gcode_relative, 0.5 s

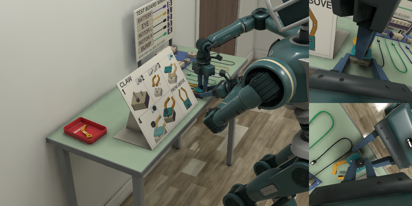R 496 -44 53, 0 1 -100, -98 22 0, 25. L 483 -46 25, 90 19 -40, 20 -98 -1, 63. Base. Camera -501 1431 999, 57 -65 -50, -76 -65 -3

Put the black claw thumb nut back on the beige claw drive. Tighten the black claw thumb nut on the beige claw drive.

T1 G91 G1 X-0.2 Y0.9 Z-0.5 A-0.3 B0.0 C-0.2 S39.9
T2 G91 G1 X0.0 Y0.0 Z0.0 A0.0 B0.0 C0.0 S53.4
